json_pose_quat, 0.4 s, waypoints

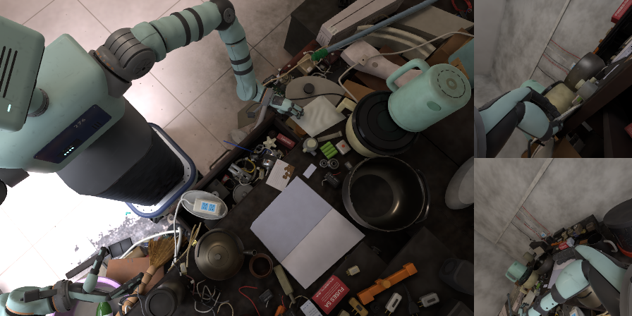R 425 -106 393, -16 98 -9, 97 14 -21, 81, tips 13 -10 103, 18 89 104, 3 90 105. L 420 564 22, 72 29 -63, -58 -24 -78, 3, tips 13 -31 102, 17 -44 103, 3 -49 103. Camera 543 139 1135, -15 14 -98, 70 71 0
{"right": {"position": [0.425, -0.106, 0.393], "rotation": [0.559, -0.534, -0.507, -0.380], "gripper": 0.081, "thumb": [0.013, -0.010, 0.103], "index": [0.018, 0.089, 0.104], "middle": [0.003, 0.090, 0.105]}, "left": {"position": [0.420, 0.564, 0.022], "rotation": [0.357, -0.750, 0.503, -0.239], "gripper": 0.003, "thumb": [0.013, -0.031, 0.102], "index": [0.017, -0.044, 0.103], "middle": [0.003, -0.049, 0.103]}}

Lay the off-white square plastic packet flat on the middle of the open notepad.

{"left": {"position": [0.406, 0.531, 0.064], "rotation": [0.361, -0.747, 0.502, -0.245], "gripper": 0.000, "thumb": [0.016, -0.055, 0.090], "index": [0.016, -0.029, 0.095], "middle": [0.004, -0.037, 0.098]}}
